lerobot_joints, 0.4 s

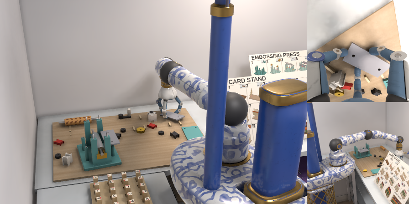R joints -8 84 -59 46 61 73 134, 671 -129 20, -3 -2 -100, -97 -25 4, 59, tips 0 -35 140, 34 19 140, -34 18 140. Torso joints 578. Base. Camera -885 794 935, 80 -43 -43, -48 -88 -1
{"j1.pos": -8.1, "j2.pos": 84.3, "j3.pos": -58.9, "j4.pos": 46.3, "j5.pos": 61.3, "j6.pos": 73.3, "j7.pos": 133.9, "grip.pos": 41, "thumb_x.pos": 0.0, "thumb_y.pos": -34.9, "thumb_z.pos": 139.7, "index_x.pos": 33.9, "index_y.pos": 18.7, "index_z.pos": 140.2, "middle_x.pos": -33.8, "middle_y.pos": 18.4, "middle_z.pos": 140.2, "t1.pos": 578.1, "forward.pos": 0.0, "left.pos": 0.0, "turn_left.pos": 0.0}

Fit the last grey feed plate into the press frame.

{"j1.pos": -8.2, "j2.pos": 84.0, "j3.pos": -59.1, "j4.pos": 46.3, "j5.pos": 60.9, "j6.pos": 73.8, "j7.pos": 134.0, "grip.pos": 30, "thumb_x.pos": 0.0, "thumb_y.pos": -32.2, "thumb_z.pos": 139.6, "index_x.pos": 26.2, "index_y.pos": 15.3, "index_z.pos": 137.7, "middle_x.pos": -25.6, "middle_y.pos": 14.7, "middle_z.pos": 138.1, "t1.pos": 578.0, "forward.pos": -0.1, "left.pos": 0.1, "turn_left.pos": 0.0}
